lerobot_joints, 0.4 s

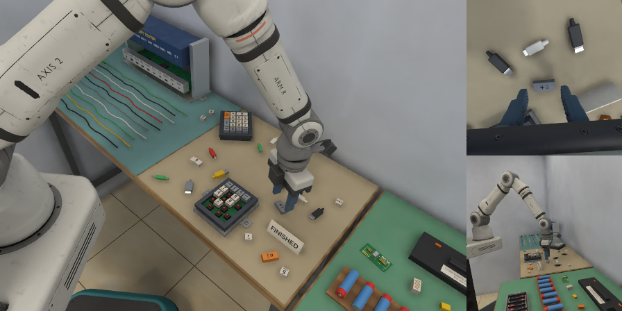R joints 70 47 101 0 32 -9, 249 -510 863, 0 1 -100, -87 -49 0, 47. Torso joints 566. Base. Camera -259 -408 1479, 72 3 -69, 9 -100 4
{"j1.pos": 69.7, "j2.pos": 47.1, "j3.pos": 101.3, "j4.pos": 0.3, "j5.pos": 31.9, "j6.pos": -9.5, "grip.pos": 42, "t1.pos": 566.3, "forward.pos": 0.0, "left.pos": 0.0, "turn_left.pos": 0.0}

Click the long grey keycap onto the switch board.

{"j1.pos": 69.7, "j2.pos": 49.6, "j3.pos": 101.0, "j4.pos": 0.3, "j5.pos": 29.8, "j6.pos": -9.4, "grip.pos": 42, "t1.pos": 566.3, "forward.pos": 0.0, "left.pos": 0.0, "turn_left.pos": 0.0}
